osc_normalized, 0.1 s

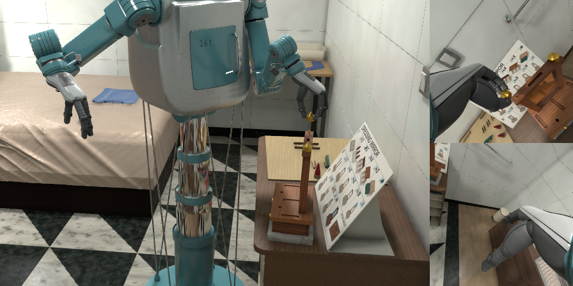R 189 -541 395, -1 1 -100, 100 -1 -1, 96, tips 15 -12 123, 21 106 124, 4 106 125. L 426 121 346, 0 0 -100, -88 -47 0, 18, tips 16 -30 124, 24 -63 126, 6 -63 125. Base. Camera 1310 -1065 832, -69 62 -38, 66 75 1

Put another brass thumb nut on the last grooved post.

[0.000, 0.000, 0.000, 0.000, 0.000, 0.000, -1.00, 0.000, 0.000, 0.000, 0.000, 0.000, 0.000, 0.000, 0.000, 0.000, 0.001, -0.008, -0.030, -0.008, -0.005, -0.008, 0.93, 0.000, 0.000, 0.000, 0.000, 0.000, 0.000, 0.000, 0.000, 0.000, 0.000, 0.000, 0.000]
